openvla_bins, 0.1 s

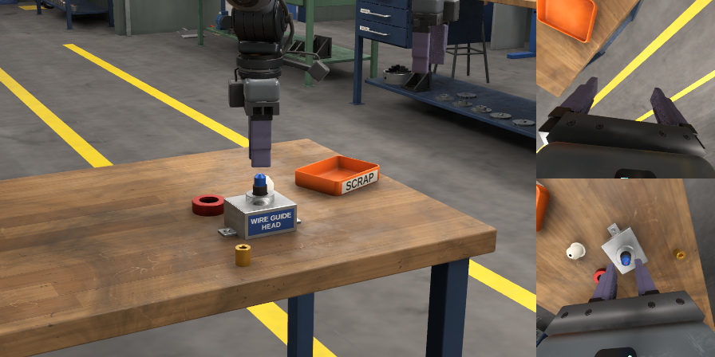R -13 -36 1320, 0 95 31, 10 31 -95, 33. L 298 -216 1609, 0 95 31, 46 -27 85, 94. Base. Camera 491, 0 -95 -31

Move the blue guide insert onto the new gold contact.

128 134 130 128 128 128 90 128 128 128 128 128 128 255 128 128 128
